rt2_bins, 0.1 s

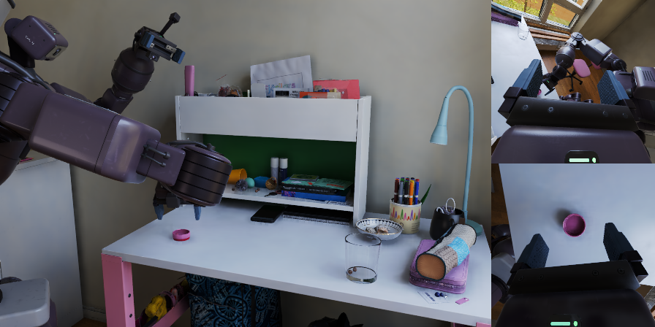R 581 -5 763, 19 35 -92, 89 -45 1, 94. L 602 171 1209, 8 -98 -21, -89 -16 42, 94. Camera 296 -1172 1152, 38 90 -21, 92 -39 -1

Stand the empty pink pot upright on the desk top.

0 125 123 136 128 128 128 0 128 128 128 128 128 128 0
